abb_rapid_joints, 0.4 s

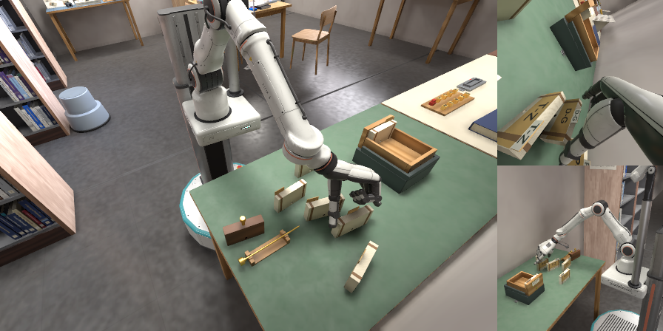R joints -9 36 96 -96 -40 39, 739 226 889, 52 2 -85, 0 100 2, 99, tips 21 -16 175, 21 148 176, 9 62 105, -14 57 93, -30 55 84. Torso joints 518. Base. Camera 993 -193 1492, -67 25 -70, 40 91 -6
MoveAbsJ [-8.8,36.3,96.2,-95.6,-40.1,38.9], vmax, fine, tool0;
g_MoveTo 99.3;
Set_thumb [21.4,-15.6,175.2];
Set_index [21.5,148.2,176.3];
Set_middle [9.0,61.8,105.4];
Set_ring [-14.2,56.9,93.4];
Set_little [-30.4,55.2,84.1];
Set_torso [518.4];
Set_base [0.0,0.0,0.0];

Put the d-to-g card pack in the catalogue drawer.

MoveAbsJ [-8.8,38.0,96.4,-92.8,-39.5,35.1], vmax, fine, tool0;
g_MoveTo 88.5;
Set_thumb [21.4,-7.7,176.3];
Set_index [21.5,142.1,177.9];
Set_middle [8.8,61.9,104.8];
Set_ring [-14.3,57.5,92.7];
Set_little [-30.0,55.5,83.9];
Set_base [-0.1,-0.1,0.0];
